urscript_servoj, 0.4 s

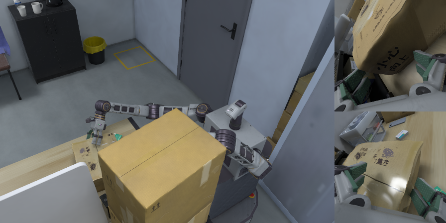R joints 69 46 -28 68 -98 81 16, 773 -400 120, 59 50 -64, 7 -81 -58, 112. L joints 142 -13 -133 87 -88 44 63, 660 -152 64, 79 -4 -61, -40 -80 -46, 112. Torso joints 9. Camera 1049 777 1468, -41 -60 -68, -84 54 3
servoj([1.1986, 0.8016, -0.4872, 1.1795, -1.7068, 1.4149, 0.2857]) # right
rq_move(0) # right
servoj([2.4761, -0.2269, -2.3278, 1.5141, -1.5429, 0.7725, 1.0910]) # left
rq_move(0) # left
set_torso([0.009])

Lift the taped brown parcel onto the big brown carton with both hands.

servoj([1.1737, 0.7946, -0.4921, 1.2742, -1.7295, 1.4040, 0.3626]) # right
servoj([2.4414, -0.2191, -2.2964, 1.4900, -1.5767, 0.8054, 1.0882]) # left
rq_move(25) # left
